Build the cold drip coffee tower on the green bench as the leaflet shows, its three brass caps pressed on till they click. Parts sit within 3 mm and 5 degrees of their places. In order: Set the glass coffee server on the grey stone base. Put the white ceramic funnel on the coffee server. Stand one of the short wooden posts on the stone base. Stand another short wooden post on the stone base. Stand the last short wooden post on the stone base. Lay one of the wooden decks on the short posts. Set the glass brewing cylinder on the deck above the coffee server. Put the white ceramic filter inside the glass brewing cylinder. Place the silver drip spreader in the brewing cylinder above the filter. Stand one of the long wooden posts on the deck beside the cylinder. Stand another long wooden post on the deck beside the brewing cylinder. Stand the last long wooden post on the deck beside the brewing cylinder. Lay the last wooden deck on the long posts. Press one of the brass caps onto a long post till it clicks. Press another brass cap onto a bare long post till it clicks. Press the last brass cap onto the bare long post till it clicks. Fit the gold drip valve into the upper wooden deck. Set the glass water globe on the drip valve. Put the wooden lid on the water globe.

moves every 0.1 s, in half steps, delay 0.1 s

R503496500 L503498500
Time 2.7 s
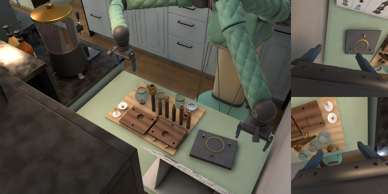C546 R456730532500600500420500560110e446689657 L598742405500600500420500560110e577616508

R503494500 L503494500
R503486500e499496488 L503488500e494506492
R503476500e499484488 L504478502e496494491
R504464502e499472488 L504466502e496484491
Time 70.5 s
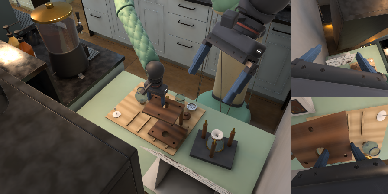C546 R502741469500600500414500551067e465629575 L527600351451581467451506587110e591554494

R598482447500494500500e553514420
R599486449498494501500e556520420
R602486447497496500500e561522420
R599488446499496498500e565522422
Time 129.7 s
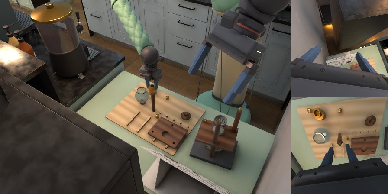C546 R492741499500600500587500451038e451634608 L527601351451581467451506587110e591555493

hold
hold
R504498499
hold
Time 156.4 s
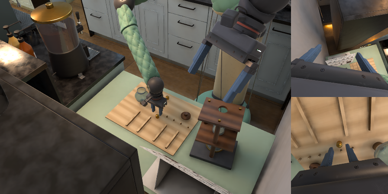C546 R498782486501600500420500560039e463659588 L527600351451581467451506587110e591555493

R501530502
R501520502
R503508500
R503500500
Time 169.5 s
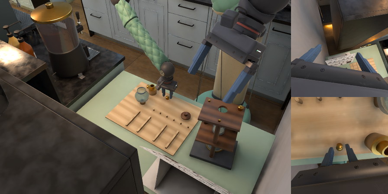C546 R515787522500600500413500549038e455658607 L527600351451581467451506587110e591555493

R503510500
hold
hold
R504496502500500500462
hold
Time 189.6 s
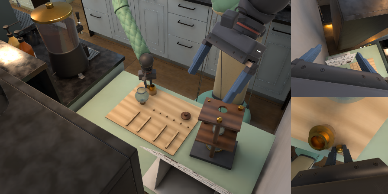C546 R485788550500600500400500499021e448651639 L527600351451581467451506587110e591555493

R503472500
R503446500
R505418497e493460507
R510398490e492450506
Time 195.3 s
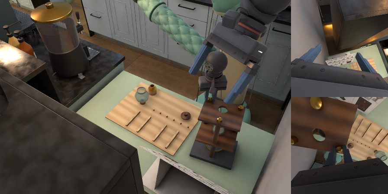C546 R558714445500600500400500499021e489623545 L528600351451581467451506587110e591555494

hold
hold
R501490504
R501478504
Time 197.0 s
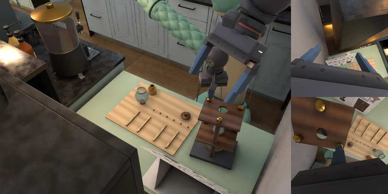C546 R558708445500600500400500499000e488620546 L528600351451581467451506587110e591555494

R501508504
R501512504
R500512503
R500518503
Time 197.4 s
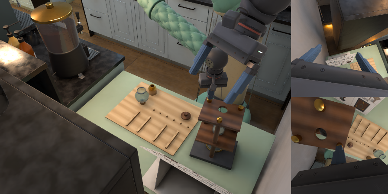C546 R558709445500600500400500499000e488621546 L528600351451581467451506587110e591555494

R501524504
R500528503
R500532503
hold
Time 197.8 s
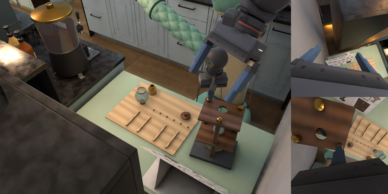C546 R558710445500600500400500499000e488621546 L528600351451581467451506587110e591555493

hold
R500520503
R501508504
R501498504
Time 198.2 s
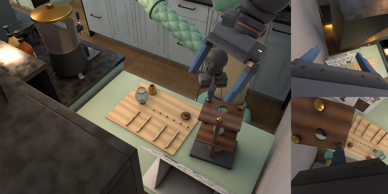C546 R557710445500600500400500499000e488622546 L527600351451581467451506587110e591556492

R501490504500500500536
hold
R503490508
hold
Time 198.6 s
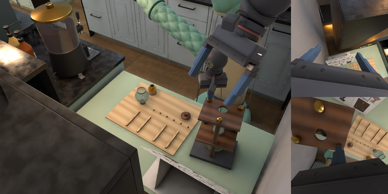C546 R557709444500600500400500499014e488621546 L527601350451581467451505587110e591555494

hold
hold
R500500500
R500512500
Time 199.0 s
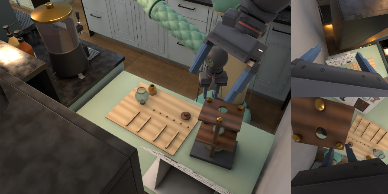C546 R558708445500600500400500499036e488621546 L528600351451581467451506587110e591555494

R501522502
R501522504
R501516504
R500508503
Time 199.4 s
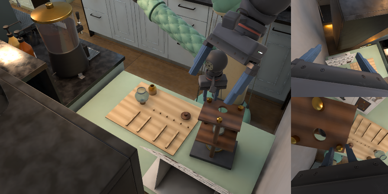C546 R558713445500600500400500499036e488623546 L528601350451581467451506587110e591555494

hold
hold
R501496502500500500464
hold
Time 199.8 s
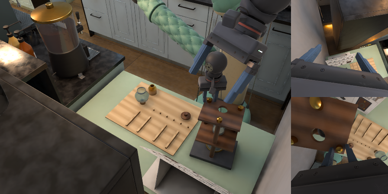C546 R557714445500600500400500499036e488624545 L528600351451581467451506587110e591555494

hold
hold
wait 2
R501494504
R501490504
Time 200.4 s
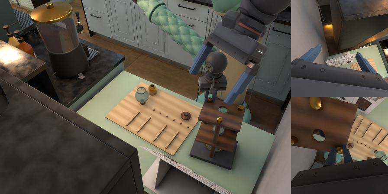C546 R558714445500600500400500499021e489624545 L528600351451581467451506587110e591555494

R500490503
hold
hold
hold
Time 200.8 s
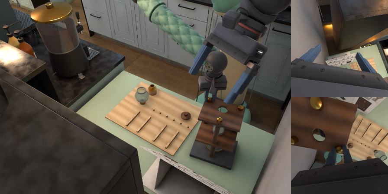C546 R558713445500600501400500499021e489623545 L528600351451581467451506587110e591555494

R501498504
R501502504498500501517
hold
hold
R500498503
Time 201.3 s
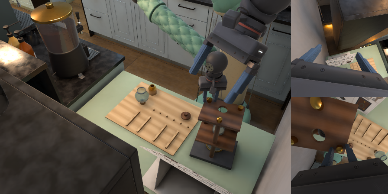C546 R558714445499600500400499499038e489624545 L528600351451581467451506587110e591555494

R500494503
R500472503
R497448507
R478444535499502498500
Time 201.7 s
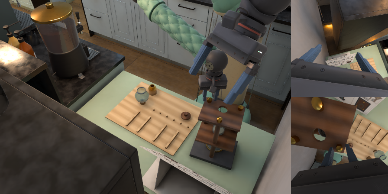C546 R557709445499600500400499499038e488621546 L528601350451581467451506587110e591555494

R457462567500504500503
R441488586500506500500
R439512590502506499500
R438530589502506499500e444520570
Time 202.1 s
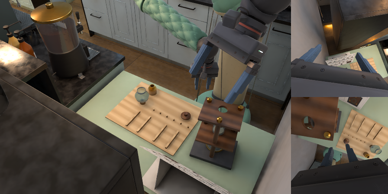C546 R548705458500600499400500502041e478617556 L528600351451581467451506587110e591555494

R438534589500506500500e450514568
R442534588500506500500
R442534588500506500503
R441532589502506499500
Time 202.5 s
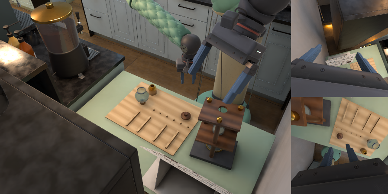C546 R533714479500600499400500507044e463620578 L527601351451581467451506587110e591555494

R442534588503506500500
R442534588501506502500
R441534586e467518578
R443536585500504500500e471516577
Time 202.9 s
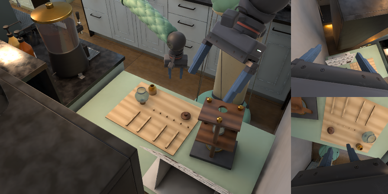C546 R520721498500600500401500511044e454623597 L527600351451581467451506587110e591555494

R446536583500506500503
R443542585503508500500
R447544580502506499504
R449548576500506500500
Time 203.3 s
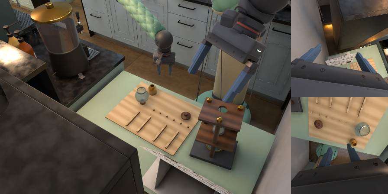C546 R507730515500600500401501516048e448626616 L527600351451581467451506587110e591555493

R453554575e489526564
R458556565501504502500e493524549
R462558557501506502500e497526537
R471562548
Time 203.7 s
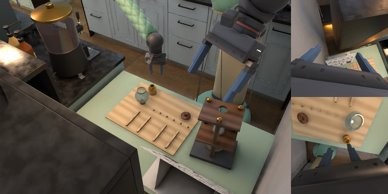C546 R497743529500600500402500519048e446631630 L527600351451581467451506587110e591555493

R473570544500504500500
R478576535500504500500
R485576528500504500500
R493570517498504501500
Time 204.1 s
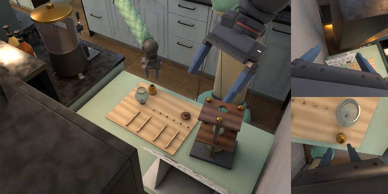C546 R492757536501600500402500522048e446636635 L527600351451581467451506587110e591555493

R497554510498504501500
R500532503e504516478
Re502504479
hold
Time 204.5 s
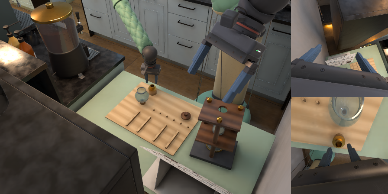C546 R491767538500600499403500524048e447642634 L527600351451581467451506587110e591555493

hold
R504496502
hold
R504498499
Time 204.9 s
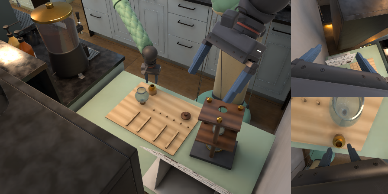C546 R491767538500600499403500524048e447642634 L527600351451581467451506587110e591555493

R506498498
hold
hold
hold
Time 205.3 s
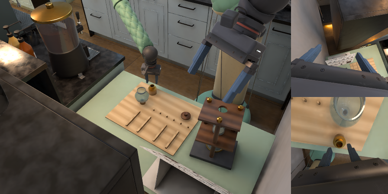C546 R492767537500600500403500524048e447642633 L527600351451581467451506587110e591556493

hold
R503512500
R503528500
R503538500
R502538499
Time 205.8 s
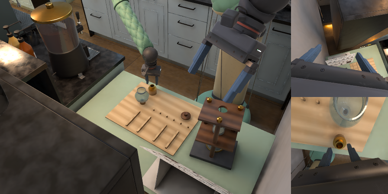C546 R492772537500600500403500524048e447645632 L527600351451581467451506587110e591556493

R503530500
R504522502
R503508500
hold
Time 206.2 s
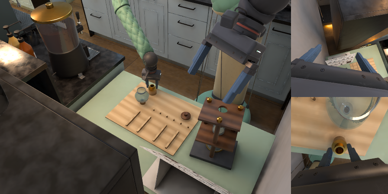C546 R492778537500600500403500524048e448648630 L527600351451581467451506587110e591555493

hold
R502498503501500502460
R501498502501500502460
R503498500500500500460
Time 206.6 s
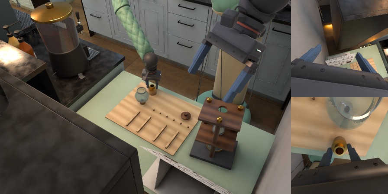C546 R492778537500600500403500524040e448648630 L527600351451581467451506587110e591555493

R503496500500500500471
hold
hold
hold
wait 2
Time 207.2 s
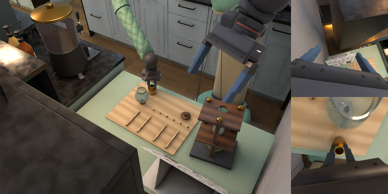C546 R492778537500600500403500524029e448648630 L527600351451581467451506587110e591555493

hold
R503472500
R503446500
R503430500
R504424499
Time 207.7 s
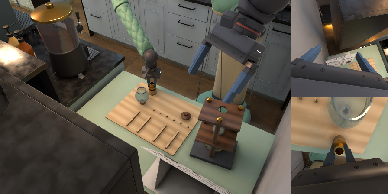C546 R492770537500600500403500524029e447644633 L527600351451581467451506587110e591555493

R507408495500498500500e495460503
R510394490500496500500e494448502
R518390480500496500500
R527390469500496500500
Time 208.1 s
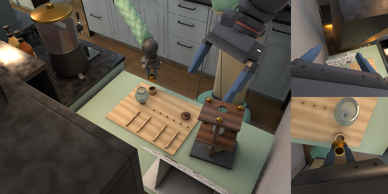C546 R493749535500600499402500522029e446633636 L527600351451581467451506587110e591555493

R536394457
R542400448500496500500
R547410439502496499500e506464432
R551418434502496499500e509468420
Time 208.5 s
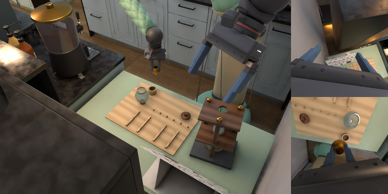C546 R500731526500600500402500519029e446627631 L527600351451581467451506587110e591555493

R555426429501496502500e515472411
R560434425498496501500e518478408
R563440423500496500500e523482405 Le502536469
R565442419500496500500e528484399
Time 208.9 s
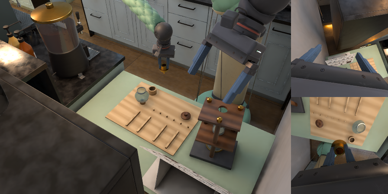C546 R513715509500600500401500516029e450618610 L527600351451581467451506587110e591554493

R567452418500496500500e533490398
R566452413497496500500e537490400
R567460415500496500500e541494399
R570460413500496500500e549496393
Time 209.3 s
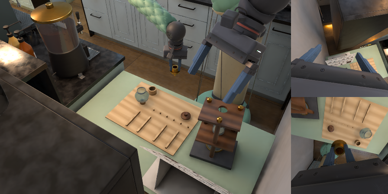C546 R527706490500600500401500513029e457614590 L527600351451581467451506587110e591555493

R569464414498496501500
R569464414498496501500
R570464413500496500500
R567468415500496500500
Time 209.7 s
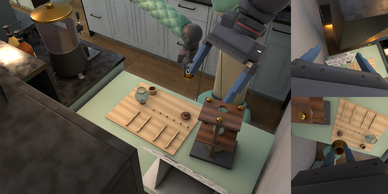C546 R541699472500600501401500511029e468612570 L527600351451581467451506587110e591555494

R569466411497496500500e567502408
R568466412498496501500e572502409
R569468414498496501500e576506411
R567474415499496498500e575510419
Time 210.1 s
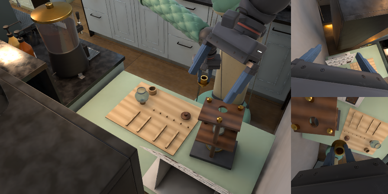C546 R553694455500600501400500508029e478611557 L527600351451581467451506587110e591555494

R560480423497496500500e574514425
R551490437
R543506447498498501500
R537518452500498500500
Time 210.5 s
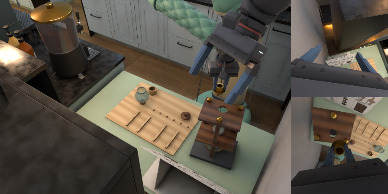C546 R567692438500600500400500505029e495612540 L528601350451581467451505587110e591555494

R527532466500498500500
R516540481
R505526497497498500500
hold
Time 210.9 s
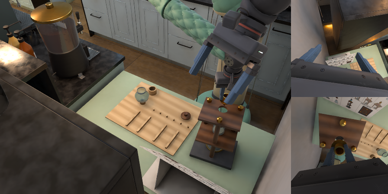C546 R571699432500600500400500504029e501616535 L528601350451581467451506587110e591555494

hold
hold
hold
hold
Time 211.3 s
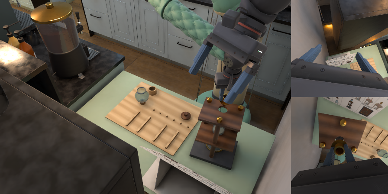C546 R571699432500600500400500504029e501617535 L528600351451581467451506587110e591555494

R500498503
R497498502
R496496505
hold
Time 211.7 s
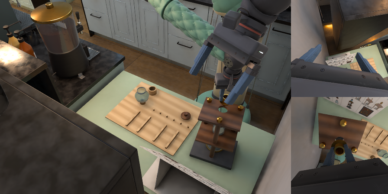C546 R570700432500600500400500504029e501617536 L528601350451581467451505587110e591555494

R499494506500500500500
hold
R501502502
R502516503
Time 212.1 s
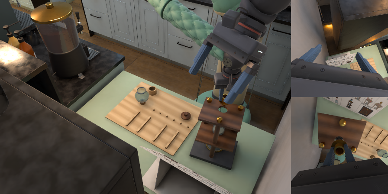C546 R570699432500600500400500504029e501617536 L528600351451581467451506587110e591555494

R501524504
R500518503
R500514503
R501518504
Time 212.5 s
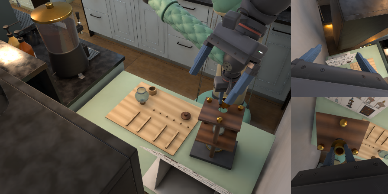C546 R571705432500600500400500504029e501620535 L528601350451581467451506587110e591555494

R499524506
R501530504
R500530503
R500522503
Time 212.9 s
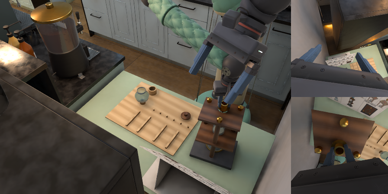C546 R571712432500600500400500504029e502624535 L528600351451581467451506587110e591555494

R500510503
R501502504
hold
hold
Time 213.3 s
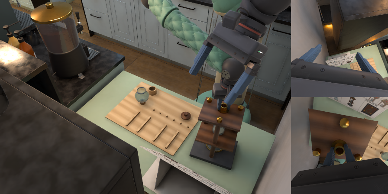C546 R570714432500600500400500504029e502625535 L528600351451581467451506587110e591555494

hold
R500498503500500500517
hold
hold
R501498504
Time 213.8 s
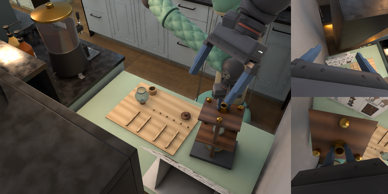C546 R570714432500600500400500504046e502625534 L528600351451581467451506587110e591555494

hold
hold
R500482503
R500456503
R484440516500500500503
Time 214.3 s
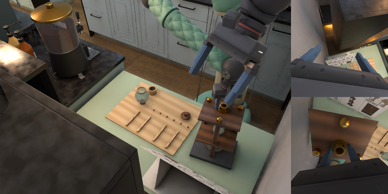C546 R570712432500600500400500504046e502623535 L528601351451581467451506587110e591555494

R459440539500502500500e464470528
R435456561500502500505
R422480573500502500500
R417502577500502500503
